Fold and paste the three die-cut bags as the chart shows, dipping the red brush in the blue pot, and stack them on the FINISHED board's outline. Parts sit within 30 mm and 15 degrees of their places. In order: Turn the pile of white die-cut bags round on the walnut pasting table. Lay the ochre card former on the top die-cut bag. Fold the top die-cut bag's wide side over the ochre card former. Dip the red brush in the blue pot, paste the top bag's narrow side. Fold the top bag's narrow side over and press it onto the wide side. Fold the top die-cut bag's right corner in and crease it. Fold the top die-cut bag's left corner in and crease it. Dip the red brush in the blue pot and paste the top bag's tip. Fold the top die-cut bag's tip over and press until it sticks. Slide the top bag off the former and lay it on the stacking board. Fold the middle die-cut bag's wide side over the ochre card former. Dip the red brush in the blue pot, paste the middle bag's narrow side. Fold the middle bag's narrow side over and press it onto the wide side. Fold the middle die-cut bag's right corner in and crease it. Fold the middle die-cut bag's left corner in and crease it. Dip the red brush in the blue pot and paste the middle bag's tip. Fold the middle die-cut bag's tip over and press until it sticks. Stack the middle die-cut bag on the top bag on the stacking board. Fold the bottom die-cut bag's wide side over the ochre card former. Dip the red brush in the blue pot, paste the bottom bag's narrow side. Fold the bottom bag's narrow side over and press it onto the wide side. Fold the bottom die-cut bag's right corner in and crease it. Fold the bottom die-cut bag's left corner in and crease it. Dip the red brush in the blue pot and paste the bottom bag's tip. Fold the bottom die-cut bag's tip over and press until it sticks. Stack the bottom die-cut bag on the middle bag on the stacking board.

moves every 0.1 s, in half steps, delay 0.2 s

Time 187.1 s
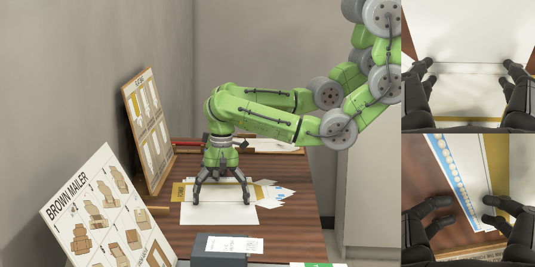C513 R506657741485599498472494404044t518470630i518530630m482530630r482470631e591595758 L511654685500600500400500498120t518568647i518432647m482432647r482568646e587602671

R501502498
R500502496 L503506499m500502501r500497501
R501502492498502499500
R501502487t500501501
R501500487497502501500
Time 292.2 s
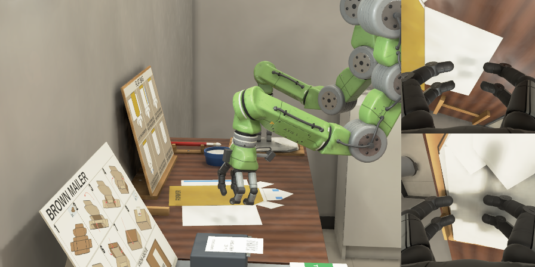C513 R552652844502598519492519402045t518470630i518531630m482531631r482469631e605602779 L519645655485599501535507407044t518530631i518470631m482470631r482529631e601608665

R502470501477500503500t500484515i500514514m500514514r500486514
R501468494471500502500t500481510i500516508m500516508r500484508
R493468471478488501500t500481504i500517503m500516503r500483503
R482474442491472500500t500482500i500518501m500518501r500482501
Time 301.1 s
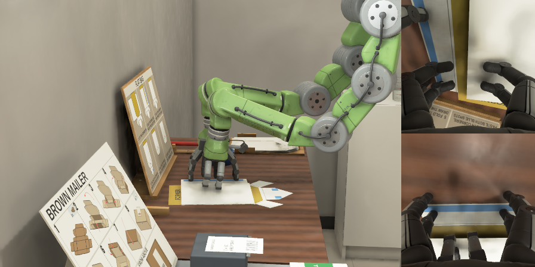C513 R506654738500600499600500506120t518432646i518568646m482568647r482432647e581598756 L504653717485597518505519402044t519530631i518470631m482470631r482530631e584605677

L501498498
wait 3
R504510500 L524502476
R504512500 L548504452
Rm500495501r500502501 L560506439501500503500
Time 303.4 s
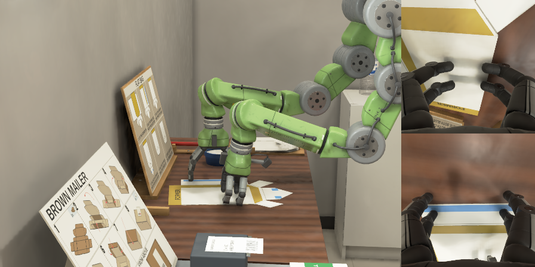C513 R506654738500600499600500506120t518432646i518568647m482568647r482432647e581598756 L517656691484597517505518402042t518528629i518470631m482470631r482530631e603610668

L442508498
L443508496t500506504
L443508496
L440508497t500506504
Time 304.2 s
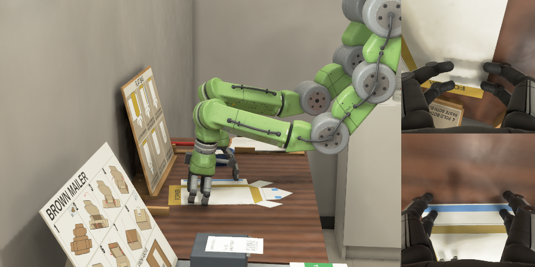C513 R506654738500600499600500506120t518432646i518568647m482568647r482432647e581598756 L493656689484597517506518402044t519530630i518470631m482470631r482530631e580605670

R504512500r500501500 L446508498
R504502500 L466498498
R504494500i500500501 L487490501t499505504
R504492502r500502500 L497490501
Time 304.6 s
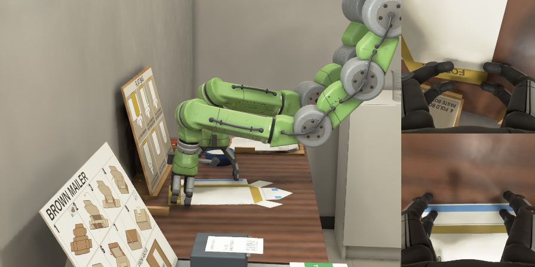C513 R506654738500600499600500506120t518432646i518568646m482567647r482432647e581598756 L482655689484597517506518402044t519530631i518470631m482470631r482530631e569600670

Rm500500501r500501500
R504496500m500503499r500499500 L504496500t500501500
Lt501497498
Rm500502499 Lt501496497
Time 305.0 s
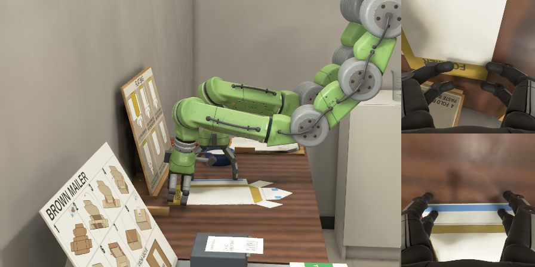C513 R506653738500600500600500506120t518432646i518568647m482565648r482433647e582598756 L481654689484597518505519402048t518535634i518470631m482470631r482530631e568599670

Lt500496497
L501500503
hold
hold
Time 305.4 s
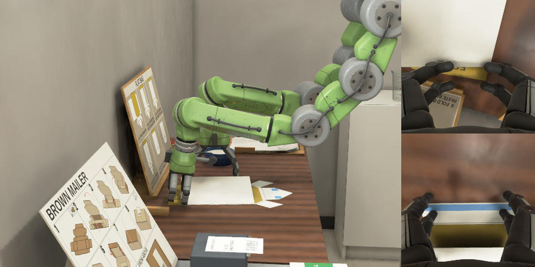C513 R506653738500600500600500506120t518432646i518568647m482567647r482432647e582598756 L481654689483597518505519402044t518531631i518470631m482470631r482530631e568599670

hold
R502488501t500506500i500495500m500495500r500505500 L504480500t500504503i500495504m500495504r500505504
R502474501t500512500i500490500m500489500r500511500 L504466500500502500500t500507508i500489511m500490511r500511511
R500460511t500511500i500489500m500489500r500512500 L511470496498514499500t500514515i500486515m500486515r500514515
R498450519500502500500t500508500i500490500m500489500r500511500 L517484492496526498500t500518512i500483511m500483511r500517511
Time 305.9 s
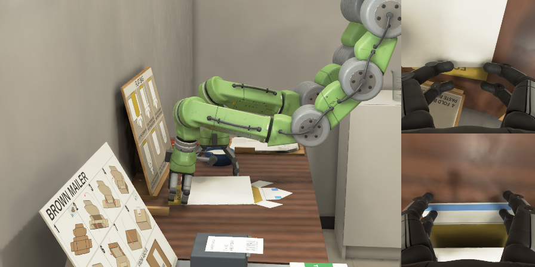C513 R506652738500600500600500506117t518434647i518567647m482566647r482433647e582598756 L481653689483597518505519402046t518531631i518469632m482469632r482531632e569599670

R497448527500510500500t500505500i500489500m500489500r500511500 L522494490497532497500t500519507i500483505m500483505r500517505
R499454532500518500500t500504500i500489500m500489500r500511500 L524494491495534496500t501518501i500483501m500483501r500517501
R501468542500528500500t500505500i500489497m500489495r500511496 L524494491495534496500t501517500i500483500m500483500r500517500
R502478549500534500500t500507500i500489492m500488490r500512491 L523494493495532498500
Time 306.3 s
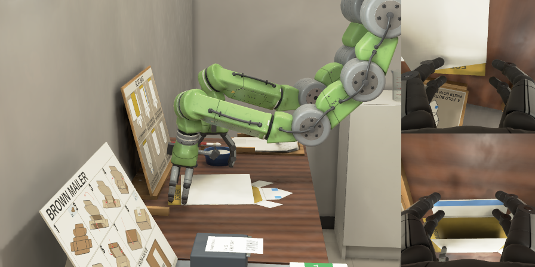C513 R506643742499600500600501503091t518446647i518553647m482552647r482448647e581595757 L484649687487597519490518402087t518551647i518449647m482449646r482551647e569599670

R504486554501536498500t500508499i500488486m500487485r500513485 L521494492495532498500t500505500
R504490559501536498500t500509495i500489487m500489489r500511488 L524494491495532498500
R505494562500536500500t500509492i500489492m500491494r500510493 L524496491496532498500
R505496562500536500500t500509489i500497497m500497498r500503498 L523496493496532500500
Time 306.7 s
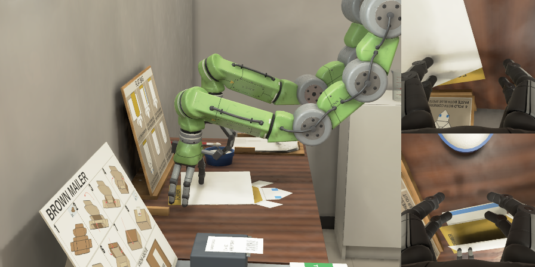C513 R506638752500600500598500480067t518454646i518537639m482535637r482464638e581593760 L489648686494598517467514407120t519568647i518432647m482432647r482568647e569598669

R505498562500536500500t500511489i500498499m500497499r500503499 L523496493494534499500
R504498563500536500500t500509492i500497499 L523496493494534499500
R504498563500536500500t500505499i500498499m500498499r500502499 L523496493494532499500
R503498561500536500500t500497505i500494498m500494498r500506498 L523496493496532500500
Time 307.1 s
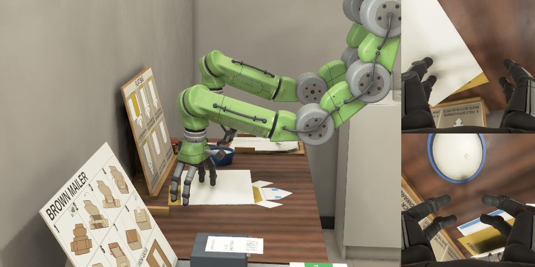C513 R506637763500600499591500458047t518465636i518529631m482528631r482472631e582592765 L493647684497599515448512416120t519568647i518432647m482432646r482568647e571598669

R500498559502536501500t500496501i500499500m500499500r500501500 L525496494496532500500
R495496559502536501500t500501497m500501501 L526498492494532499500
R492498558500536500500 L525498494494532499500
R490500557500536500500 L522500495495532502500
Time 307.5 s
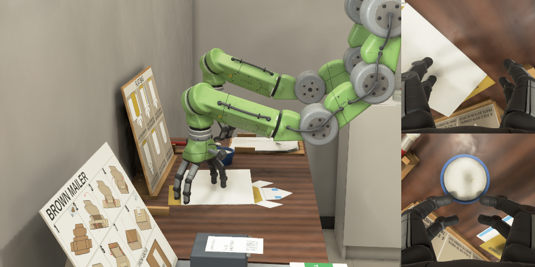C513 R507637778500600499574500432040t518469635i518525630m482524630r482476630e582591769 L498646682501599511427508432120t519568647i518432647m482432646r482568647e574598669

R483500556502536501500t500503499 L520504496495534502500
R480500555502536501500 L519508497495534502500
R475500550500536500500 L519510497495532502500
R470500548500536500500 L519510497497532503500
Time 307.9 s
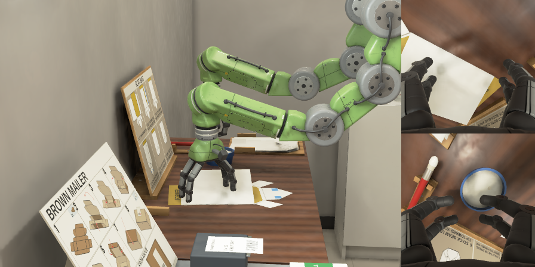C513 R504637790500600499553500415038t518472631i518526630m482526631r482475630e578589774 L503647681502600507412505452120t519568647i518432647m482432646r482568647e577599669

R466502546502536501500 L519508497497532503500
R464502545502536501500 L520510496497532503500
R462502546502536501500 L520508496497532503500
R460500545502536501500 L519510497497530503500
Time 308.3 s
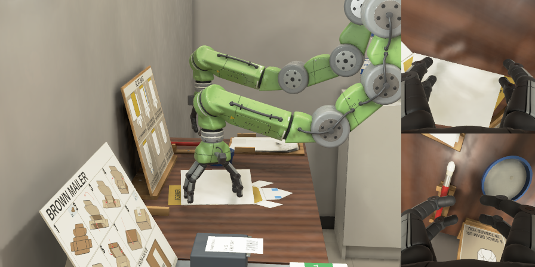C513 R497637801500600499528499404036t518474630i518526630m482526631r482475630e570584780 L506649680502600503403502474120t519568647i518432647m482432646r482568647e581600670

R460500545501536503500 L512516499497520501500
R463502543501534503500 L504520500
R478500525502522501500 L503518499
L503514499
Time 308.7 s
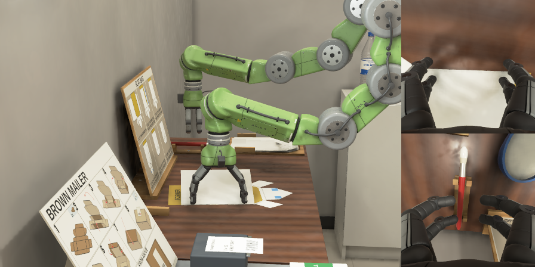C513 R489638810501600500505500400036t518474630i518526630m482526631r482475630e561577786 L509651680500600500400500494120t519568647i518432647m482432646r482568647e585601669

hold
L503506497
Lm500501500
R501500498
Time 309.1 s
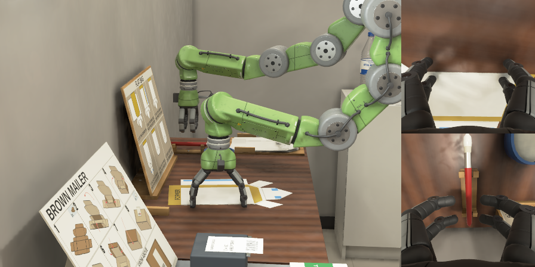C513 R485638815500600500492500400036t518474630i518526630m482526631r482475630e558574788 L509654680500600500400500495120t519568647i518432647m482431646r482568647e586602669

hold
Lm500501501
R502498496
R500498496 Lm500502501
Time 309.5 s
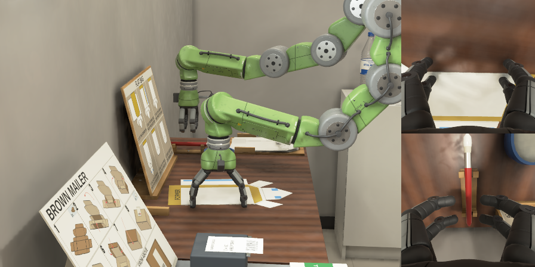C513 R485639815500600500492500400036t518474630i518526630m482526631r482475630e558574788 L509654680500600501400500495120t519568647i518432647m482431646r482568646e586602669

R500498496
Lm500502501r500499500
hold
hold
R503518499t500505500i500495500m500495500r500505500e499510502
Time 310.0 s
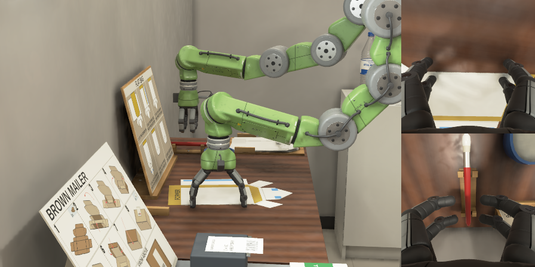C513 R485639814500600500492500400036t518474630i518526630m482526631r482475630e558574788 L509654680500600501400500495120t519568647i518432647m482431646r482568646e585602669

R503540499e499516502 Lm500503501e497504501
R504550500i500495500m500495500r500505500
R503544499499500502500t500503500i500495500m500495500r500505500 Lr500499501
R503538497i500495500m500495500r500505500
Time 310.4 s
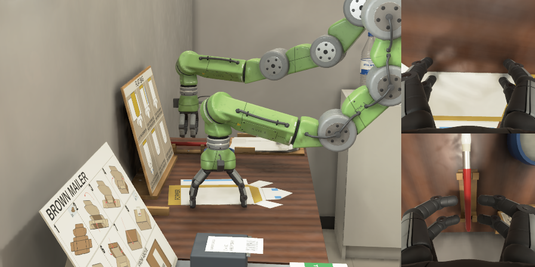C513 R485644814500600500492500400028t518478631i518522630m482522631r482478630e558576788 L509654680500600501400500495120t519568647i518432647m482431647r482568646e585602669

R501528498t500503500i500495500m500495500r500505500
R501514498t500503500i500495500m500495500r500505500 Lm500504501
Rt500504500i500495500m500495500r500505500
R501498498t500504500i500495500m500495500r500505500
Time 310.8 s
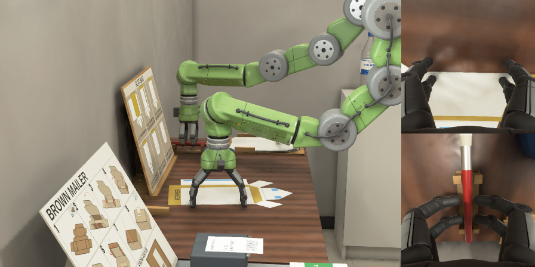C513 R485652814500600499492499400019t518481631i518516630m482516631r482484630e557577788 L509654680500600501400500495120t519568647i518432647m482431647r482568647e585602669

Rt500504500i500495500m500499500r500500501
Rt500504500i500501500r500499500
Rt500499500i500499499m500499499r500501499
Rt500503498i500493496m500492496r500509496
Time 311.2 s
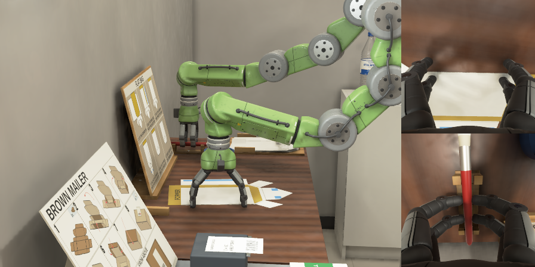C513 R485652814500600500492500400011t518485631i518513631m482514631r482486631e557577788 L509654680500600501400500495120t519568647i518432647m482432647r482568647e585602669

Rt500507495i500486492m500486492r500514492
Rt500510494i500483490m500483490r500518490 Lm500504501
Rr500517490
hold
Ri500485491
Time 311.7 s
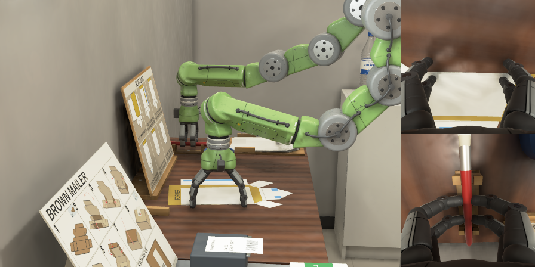C513 R485652814500600500492500400008t518487630i518511630m482511630r482488630e557577788 L509654680500600501400500495120t519568647i518432647m482432646r482568647e585602669

hold
Lr500498501
Lm500505501
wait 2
R504476500
R509454500500500504500 Lm500505502
R519432493502502516500
R527422484504504526500 Lr500498500
R524434471507508534500
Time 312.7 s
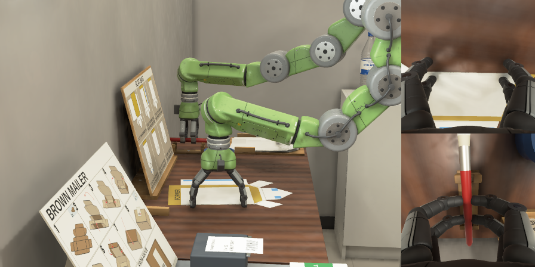C513 R485649815499600500492500400008t518487630i518511630m482512630r482488630e559578787 L509654680500600501400500495120t519568647i518432647m482432646r482568647e586602669

R514456460509512535500
R508470453507514534500
R506470452507514534500
R511472452507514534500
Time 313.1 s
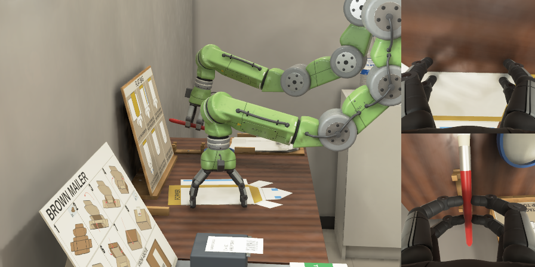C513 R489634810476597505486502401008t518487630i518511630m482512630r482488630e576589781 L509654680500600501400500495120t519568647i518432647m482432647r482569646e585602669

R514472449507514534500
R516474450509516535500
R518476451509516535500
R519482454507514534500 Lr500497501
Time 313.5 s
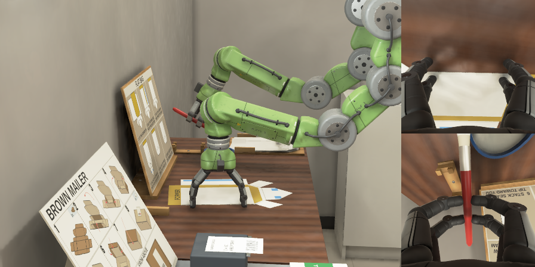C513 R491628800454587514475502403008t518487630i518511630m482512630r482488630e591597772 L509654680500600501400500495120t519568647i518432647m482432647r482568646e585602669

R519492458507512529500
R512518473504506520500
R504542486
R500540496 Lr500497502
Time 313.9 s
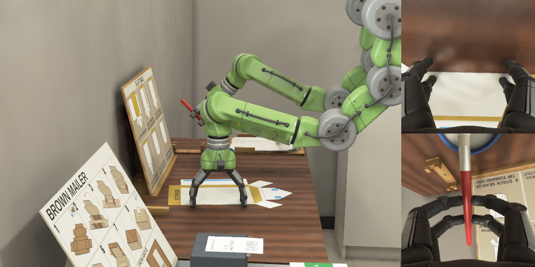C513 R494624790436573525464500407008t518487630i518511630m482512630r482488630e606603766 L509654680500600501400500495120t519568647i518432647m482432647r482568646e585602670

R501526498
R505512498
R505498498
R502470495
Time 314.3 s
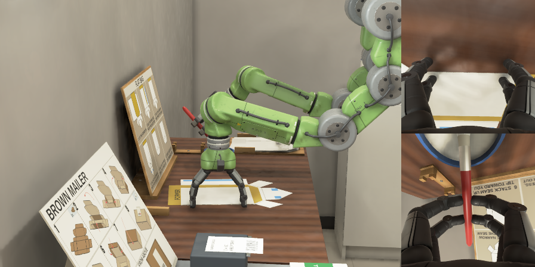C513 R494631789434571525464500407008t518487630i518511630m482512630r482488630e610605765 L509654680500600501400500495120t519568647i518432647m482432647r482568647e585602669

R501448487 Lm500505501
R515454452502494510500 Lr500497500
R530474419505486518500t500509494i500485492m500485492
R533488416505486518500
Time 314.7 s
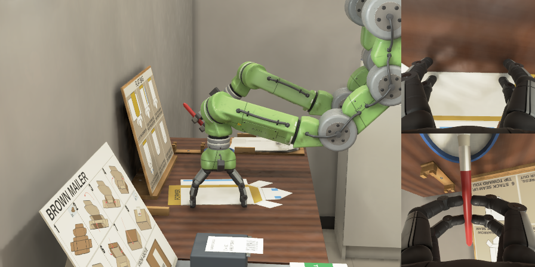C513 R495626787434571525464499407008t518487630i518511630m482512630r482488630e610604765 L509654680500600501400500495120t519568647i518432647m482432647r482568647e585602669

R528494434502490514500
R522498442501490512500
R520498445503490512500
R523498444503490512500 Lm500505502
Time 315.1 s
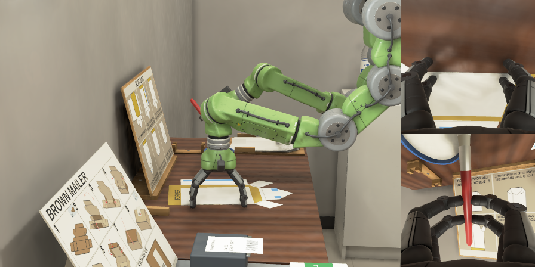C513 R500622772424562521472499404008t518487629i518511630m482512630r482488630e621605765 L509654680500600501400500495121t519568647i518432647m482432646r482568646e585602670

R525498443503490512500
R524498443501490512500
R523498444501492512500
R522498446501492512500
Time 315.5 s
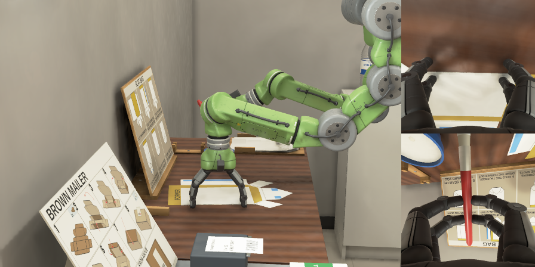C513 R505621760418554517479499402008t518487629i518511630m482512630r482488630e629606767 L509654680500600501400500495121t519568647i518432647m482432647r482568646e585602669

R525500445503490512500
R525498445503490512500 Lr500497502
R525500445501490512500
R521514453502492510500
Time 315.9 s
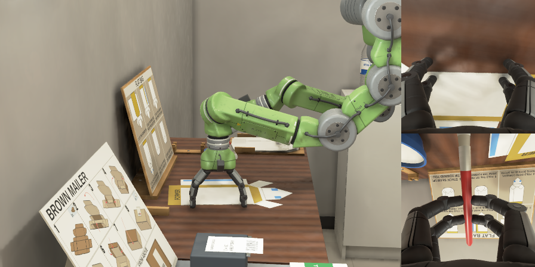C513 R509621748413547513485499401008t518487629i518511630m482512630r482488630e633606771 L509654680500600501400500495121t519568647i518432647m482432647r482568646e585602669

R518532460502492510500 Lr500497501
R511546476
R504552491 Lm500504501
R501542498
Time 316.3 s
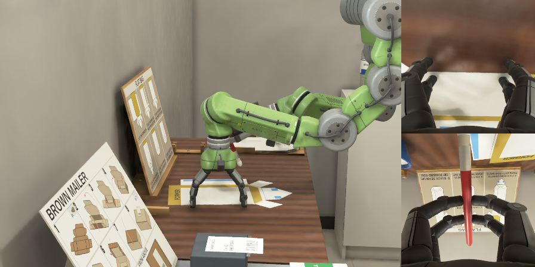C513 R513622739409540509490500400008t518487629i518511630m482512630r482488630e635606775 L509654680500600501400500495121t519568647i518432647m482432647r482568647e585602669

R498526499
R483512499
R466502498 Lr500497500
R457500498
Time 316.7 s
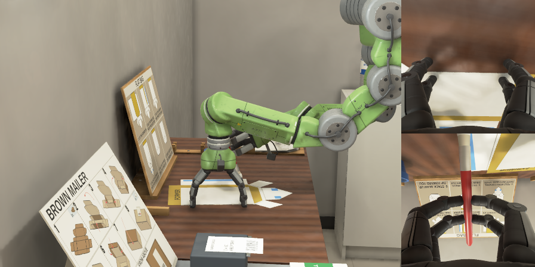C513 R514632737408539508492500400008t518487629i518511630m482512630r482488630e635607775 L509654680500600501400500495121t519568647i518432647m482432647r482568647e585602669

R455498497
R455498497
R458498496
R457498498
